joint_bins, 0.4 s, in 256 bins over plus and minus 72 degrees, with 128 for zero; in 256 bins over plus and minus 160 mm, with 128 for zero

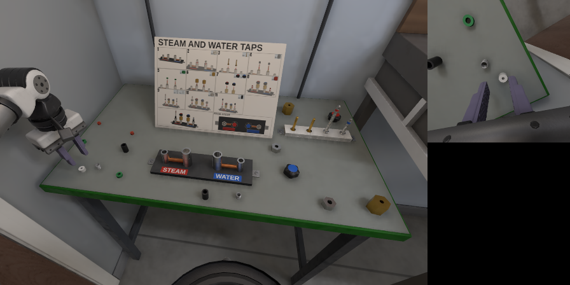R joints -99 97 84 89 83 96 117, 571 446 68, 0 -1 -100, -95 30 -1, 31. Torso joints 573. Base. Head 8 46. Camera 250 12 516, 69 10 -72, 15 -99 0

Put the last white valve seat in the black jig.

128 126 131 126 131 126 131 72 128 128 128 128 128 128
